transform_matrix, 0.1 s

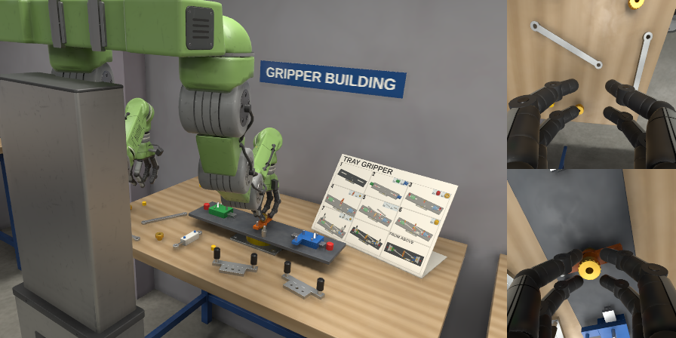R 571 -25 950, -1 0 -100, 96 -26 -1, 19, tips 18 -17 147, 18 17 147, -18 18 147, -18 -18 147. L 428 398 1009, 0 0 -100, -100 -9 0, 30, tips 19 23 146, 18 -23 146, -18 -23 146, -18 23 147. Base. Camera -524 -667 1534, 80 51 -32, 54 -84 4
right matrix: 0.262 0.965 -0.008 0.571 0.965 -0.262 0.001 -0.025 -0.001 -0.008 -1.000 0.950; gripper: 0.019; thumb: 0.018 -0.017 0.147; index: 0.018 0.017 0.147; middle: -0.018 0.018 0.147; ring: -0.018 -0.018 0.147
left matrix: 0.089 -0.996 -0.001 0.428 -0.996 -0.089 0.000 0.398 0.000 0.001 -1.000 1.009; gripper: 0.030; thumb: 0.019 0.023 0.146; index: 0.018 -0.023 0.146; middle: -0.018 -0.023 0.146; ring: -0.018 0.023 0.147
base: 0.000 0.000 0.000

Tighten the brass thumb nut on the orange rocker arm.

right matrix: -0.177 0.984 -0.004 0.571 0.984 0.177 -0.001 -0.026 0.000 -0.004 -1.000 0.951; gripper: 0.018; middle: -0.018 0.017 0.147; ring: -0.018 -0.017 0.147
left matrix: 0.089 -0.996 0.000 0.428 -0.996 -0.089 0.000 0.398 0.000 0.000 -1.000 1.009; gripper: 0.029; ring: -0.018 0.022 0.146
